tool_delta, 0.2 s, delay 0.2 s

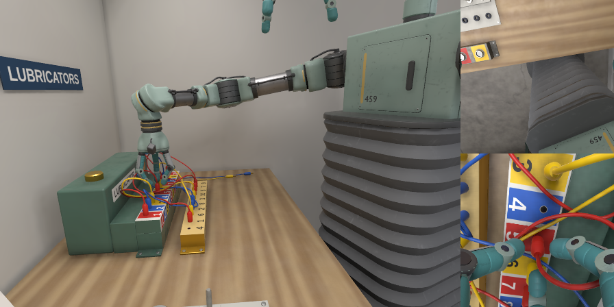R -232 259 765, 0 100 0, -96 0 28, 28, tips 0 -22 147, 19 11 147, -19 11 147. L 116 -134 556, 0 100 0, -40 0 91, 142, tips 0 82 147, 71 -41 147, -71 -41 147. Base. Camera 384, -1 23 97, 100 3 0

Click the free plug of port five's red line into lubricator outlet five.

R497493421500500500502t500500499i500500500m498501501 L500500500 B500500500
